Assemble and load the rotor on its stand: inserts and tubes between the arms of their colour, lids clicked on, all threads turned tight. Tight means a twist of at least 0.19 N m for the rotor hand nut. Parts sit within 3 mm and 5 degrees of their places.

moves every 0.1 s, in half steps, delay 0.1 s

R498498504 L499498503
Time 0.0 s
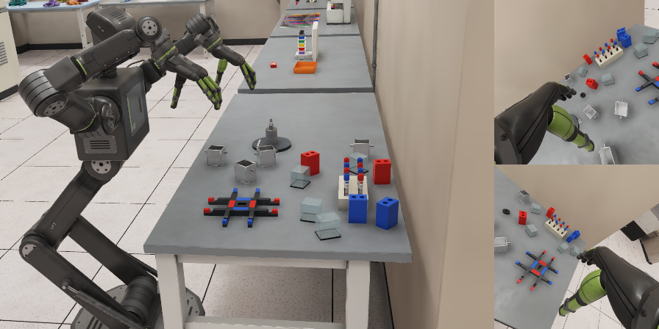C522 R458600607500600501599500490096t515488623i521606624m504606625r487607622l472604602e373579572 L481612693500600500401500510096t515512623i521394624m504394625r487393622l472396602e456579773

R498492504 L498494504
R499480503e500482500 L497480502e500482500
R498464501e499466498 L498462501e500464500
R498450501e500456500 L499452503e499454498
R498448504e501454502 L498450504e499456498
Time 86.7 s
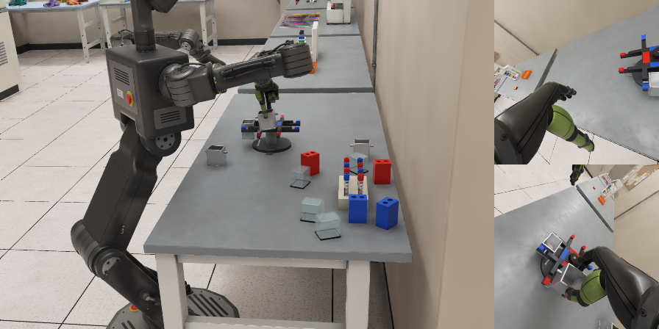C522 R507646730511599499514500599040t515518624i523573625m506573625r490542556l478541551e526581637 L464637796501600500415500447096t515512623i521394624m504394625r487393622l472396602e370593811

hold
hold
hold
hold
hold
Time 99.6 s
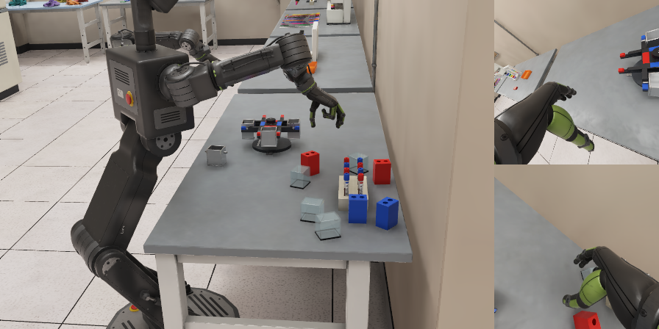C522 R560654710499600502599501490069t515505624i524589626m506589626r490540565l478539559e526576641 L464637796501600500415500447096t515512623i521394624m504394625r487393622l472396602e370593810

R563500399500496500500e492526414
R565502398
R566502400500498500500
R564504404500496500500e484528439
R560508409e485532448
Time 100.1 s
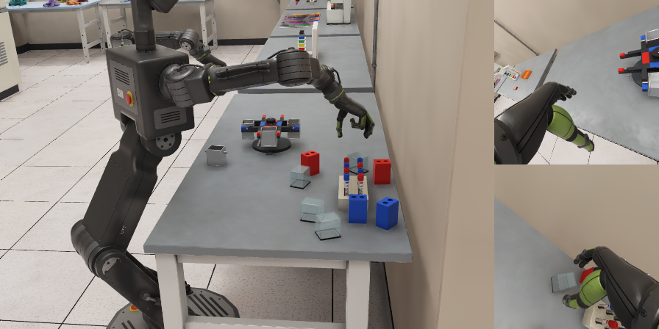C522 R579654683499600502600502492069t515505624i524589626m506589626r490540566l478539559e523583617 L464637796501600500415500447096t515512623i521394624m504394625r487393622l472396602e370593810

R554512415499498498500e487524461
R546516427e491516475
R537518440e495514484
R526522459e499512496
R514524474500498500500e499508498
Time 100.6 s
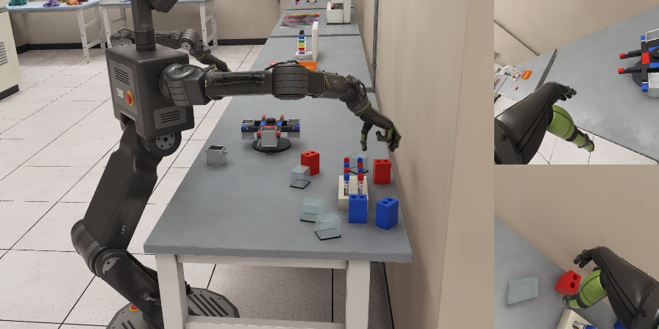C522 R594658662499600502600501494069t515505624i524589626m506589626r490540566l478539559e520589607 L464637796501600500415500447096t515512623i521394624m504394625r487393622l472396602e370593810

R505514490
hold
hold
hold
hold
hold
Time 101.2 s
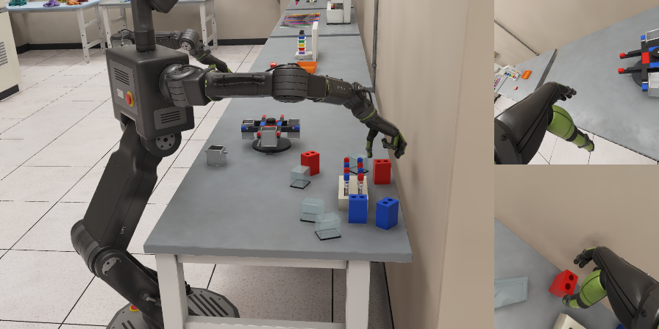C522 R596662659499600502600501495069t515505624i524589626m506589626r490540566l478539559e520590607 L464637796500600500415500447096t515512623i521394624m504394625r487393622l472396602e370593810

hold
R496496501
hold
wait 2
R498508497500502500500t500505500i500496500m500495500
R496520493
